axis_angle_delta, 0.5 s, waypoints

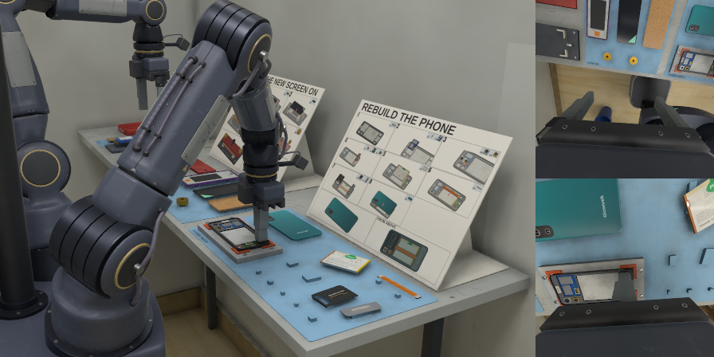R 437 -3 33, 0 0 -100, -6 -100 0, 0. L 355 346 241, 0 0 -100, 0 -100 0, 110. Base. Camera -146 -949 515, 51 80 -31, 85 -53 0

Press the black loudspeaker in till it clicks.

right position: 0.0 0.0 -0.8; rotation: 0.59 -0.81 0.05 0.2; gripper: 0.0
left position: 0.0 0.0 0.0
base: 0.1 0.1 0.0
